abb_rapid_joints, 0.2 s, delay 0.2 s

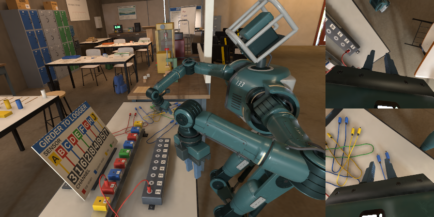R joints 98 26 -118 76 99 -105 -9, 471 -264 100, -36 -48 -80, -81 59 1, 29. L joints 133 89 -116 116 -77 106 -111, 323 406 225, -7 -6 -100, -64 77 0, 29. Torso joints 369. Base. Camera 334 893 672, 13 -90 -42, -99 -12 -6
T_ROB_R: MoveAbsJ [97.9,25.9,-118.4,75.5,99.2,-104.8,-8.7], vmax, fine, tool0;
T_ROB_R: g_MoveTo 28.6;
T_ROB_L: MoveAbsJ [133.0,88.9,-116.3,116.5,-76.6,106.5,-110.5], vmax, fine, tool0;
T_ROB_L: g_MoveTo 28.6;
Set_torso [369.0];
Set_base [0.0,0.0,0.0];

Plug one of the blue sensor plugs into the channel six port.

T_ROB_R: MoveAbsJ [93.1,22.6,-119.8,72.9,94.4,-101.7,-11.8], vmax, fine, tool0;
T_ROB_L: MoveAbsJ [133.0,88.9,-116.3,116.4,-76.6,106.5,-110.6], vmax, fine, tool0;
Set_base [-0.1,0.0,0.0];
